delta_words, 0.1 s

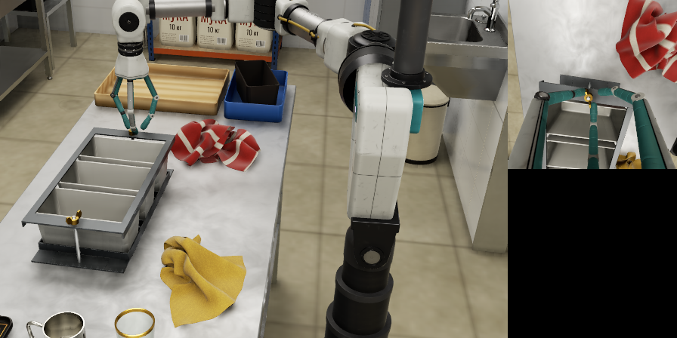R -279 800 1529, 0 100 0, 87 0 -50, 27, tips 0 -21 200, 17 10 200, -15 12 199. Base. Camera 926, 2 51 86, 100 -3 0

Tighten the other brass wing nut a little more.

R right 1 near 2 cw 14 close 1t500506499i500500500m493493500 B500500500
